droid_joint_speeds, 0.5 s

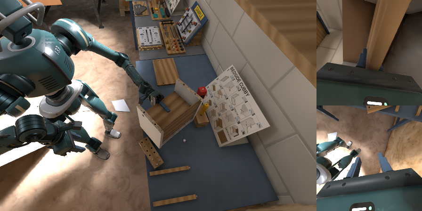R joints 129 66 -115 124 108 -79 1, 382 -236 1128, 11 16 -98, 81 -59 0, 50. L joints 34 29 -46 87 -19 -9 -27, 649 99 1015, 88 -48 -2, -2 0 -100, 16. Torso joints 464. Base. Camera 740 -296 1712, -19 50 -85, 93 36 1

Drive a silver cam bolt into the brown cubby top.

[0.00, 0.00, 0.00, 0.00, 0.00, 0.00, 0.00, 0.55, -0.58, -0.23, 0.45, 0.48, -0.51, -0.59, -0.08, 1.00, 0.000, 0.000, 0.000, 0.000]
